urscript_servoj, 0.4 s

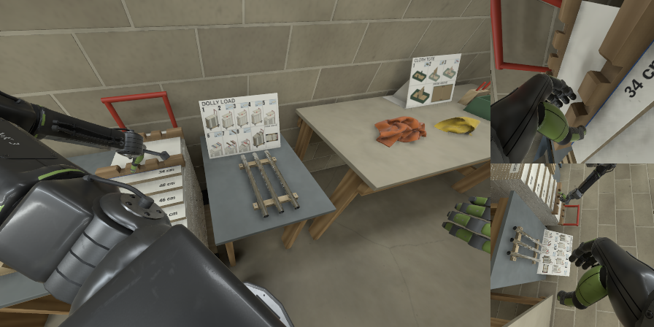R joints 95 82 -78 127 139 -46 -96, 382 -163 385, 64 45 -63, -45 88 17, 57, tips 15 11 124, 21 83 125, 3 82 126, -12 82 122, -28 84 110. L joints 30 118 -79 111 36 -49 78, 164 701 145, -40 33 -85, -65 -76 1, 50, tips 15 -14 124, 21 -79 126, 4 -80 125, -13 -79 122, -28 -82 109. Torso joints 364. Base. Head 39 46. Camera 82 52 634, 54 44 -72, 63 -78 0
servoj([1.6549, 1.4315, -1.3589, 2.2093, 2.4221, -0.8062, -1.6836]) # right
rq_move(104) # right
set_thumb([0.015, 0.011, 0.124]) # right
set_index([0.021, 0.083, 0.125]) # right
set_middle([0.003, 0.082, 0.126]) # right
set_ring([-0.012, 0.082, 0.122]) # right
set_little([-0.028, 0.084, 0.110]) # right
servoj([0.5199, 2.0674, -1.3776, 1.9337, 0.6325, -0.8550, 1.3633]) # left
rq_move(121) # left
set_thumb([0.015, -0.014, 0.124]) # left
set_index([0.021, -0.079, 0.126]) # left
set_middle([0.004, -0.080, 0.125]) # left
set_ring([-0.013, -0.079, 0.122]) # left
set_little([-0.028, -0.082, 0.109]) # left
set_torso([0.364])
set_base([0.000, 0.000, 0.0000])
set_head([0.6797, 0.7987])

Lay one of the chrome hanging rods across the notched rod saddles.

set_thumb([0.016, 0.010, 0.124]) # right
set_ring([-0.012, 0.083, 0.122]) # right
set_little([-0.027, 0.084, 0.110]) # right
servoj([0.5045, 2.1878, -1.2411, 2.0269, 0.7911, -0.9029, 1.2484]) # left
set_thumb([0.015, -0.013, 0.124]) # left
set_ring([-0.013, -0.080, 0.122]) # left
set_little([-0.027, -0.082, 0.109]) # left
set_base([0.000, 0.000, -0.0003])
